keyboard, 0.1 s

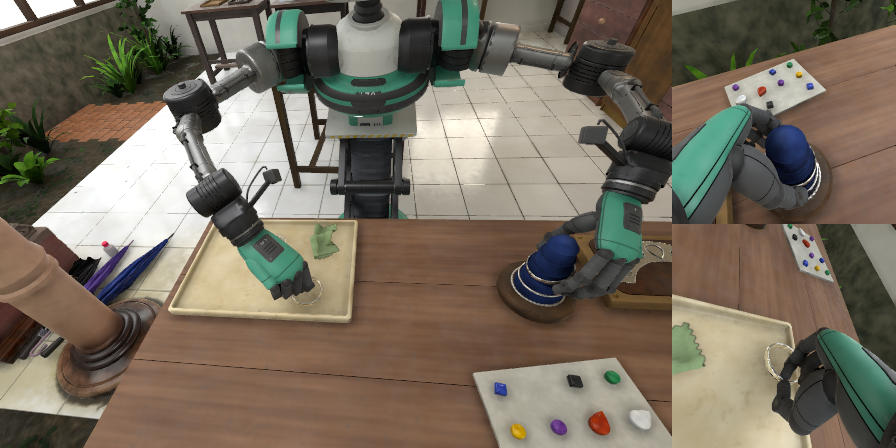R -121 479 324, -1 100 0, 81 1 -58, 0, tips 18 38 106, 19 53 107, 7 45 63, -10 42 56, -22 42 51. L 319 433 309, -46 88 10, 9 -6 99, 68, tips 15 -4 125, 21 -88 126, 4 -87 126, -13 -86 122, -28 -88 109. Base. Camera 515, -6 70 71, 100 9 0

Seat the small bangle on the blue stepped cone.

L> x13 thumb 0 -5 0 index 0 3 0 middle 0 2 0 ring 0 3 0 little 0 1 0
